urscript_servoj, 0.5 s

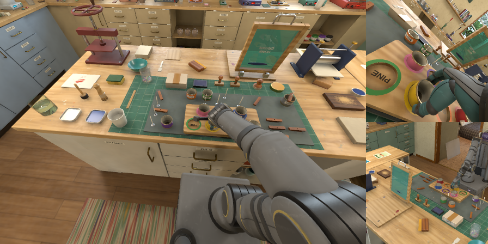R joints -1 -17 16 141 -34 27 59, 389 61 55, 0 0 -100, 97 -26 0, 52, tips 13 7 105, 18 72 105, 3 72 106. Torso joints 470. Base. Head 6 54. Camera 11 166 572, 58 6 -81, 10 -99 0
servoj([-0.0180, -0.2900, 0.2840, 2.4567, -0.5872, 0.4739, 1.0338])
rq_move(90)
set_thumb([0.013, 0.007, 0.105])
set_index([0.018, 0.072, 0.105])
set_middle([0.003, 0.072, 0.106])
set_torso([0.470])
set_base([0.000, 0.000, 0.0000])
set_head([0.1019, 0.9504])

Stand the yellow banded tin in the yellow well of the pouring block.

servoj([-0.0398, -0.3132, 0.2631, 2.4423, -0.5493, 0.5073, 0.9901])
rq_move(76)
set_thumb([0.013, 0.004, 0.104])
set_index([0.018, 0.074, 0.105])
set_middle([0.003, 0.074, 0.106])
